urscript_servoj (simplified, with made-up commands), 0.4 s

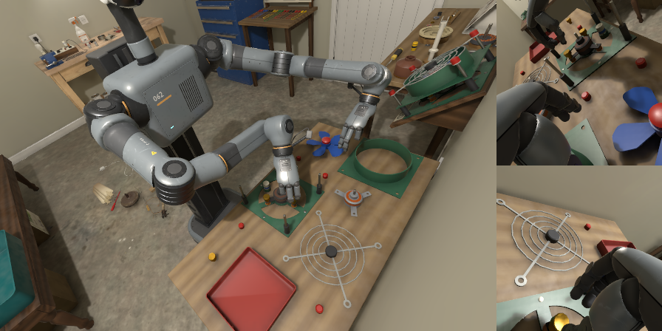R joints 72 24 -87 98 51 -107 145, 525 10 90, 1 0 -100, 56 -83 1, 30, tips 17 24 123, 26 70 124, 6 70 124, -13 40 67. L joints 45 50 -29 63 97 -93 -87, 603 329 95, 1 0 -100, 13 99 0, 96, tips 17 13 122, 29 -106 123, 6 -107 125, -13 -40 67. Torso joints 657. Base. Camera 773 -376 731, -51 47 -72, 80 57 -20
right: servoj([1.2571, 0.4119, -1.5118, 1.7079, 0.8951, -1.8754, 2.5386])
right: rq_move(176)
right: set_thumb([0.017, 0.024, 0.123])
right: set_index([0.026, 0.070, 0.124])
right: set_middle([0.006, 0.070, 0.124])
right: set_ring([-0.013, 0.040, 0.067])
left: servoj([0.7821, 0.8667, -0.5004, 1.0961, 1.6873, -1.6173, -1.5199])
left: rq_move(0)
left: set_thumb([0.017, 0.013, 0.122])
left: set_index([0.029, -0.106, 0.123])
left: set_middle([0.006, -0.107, 0.125])
left: set_ring([-0.013, -0.040, 0.067])
set_torso([0.657])
set_base([0.000, 0.000, 0.0000])

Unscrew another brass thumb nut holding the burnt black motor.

right: servoj([1.2243, 0.4053, -1.4821, 1.7046, 0.8579, -1.8962, 2.5164])
right: rq_move(177)
right: set_index([0.026, 0.069, 0.124])
right: set_ring([-0.013, 0.040, 0.066])
left: servoj([0.7830, 0.8678, -0.4995, 1.0946, 1.6877, -1.6194, -1.5207])
left: set_index([0.029, -0.107, 0.123])
left: set_ring([-0.013, -0.040, 0.068])
set_base([0.000, 0.000, -0.0004])
